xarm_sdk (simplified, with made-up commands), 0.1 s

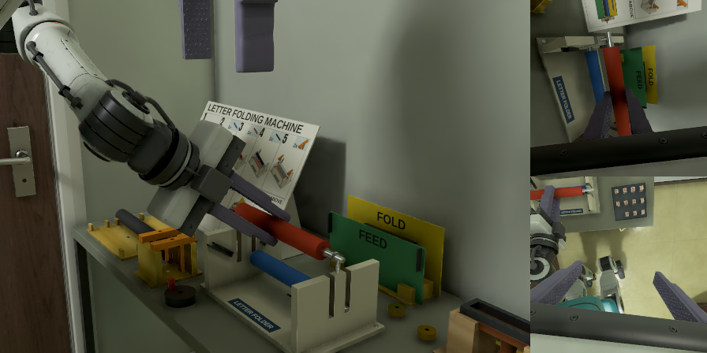R 300 -280 1116, 0 0 -100, -42 -91 0, 128. L 529 -127 872, 78 -16 -60, 59 -13 80, 25. Base. Camera -12 -613 1140, 71 65 -27, 68 -74 0
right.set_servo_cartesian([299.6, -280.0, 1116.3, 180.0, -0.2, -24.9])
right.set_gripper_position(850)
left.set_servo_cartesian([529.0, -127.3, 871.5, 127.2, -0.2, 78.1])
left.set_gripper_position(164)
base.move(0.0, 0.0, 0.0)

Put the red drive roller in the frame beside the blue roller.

right.set_servo_cartesian([299.4, -279.7, 1116.4, 180.0, -0.2, -24.9])
left.set_servo_cartesian([529.4, -126.5, 867.6, 127.4, -0.2, 78.0])
left.set_gripper_position(98)
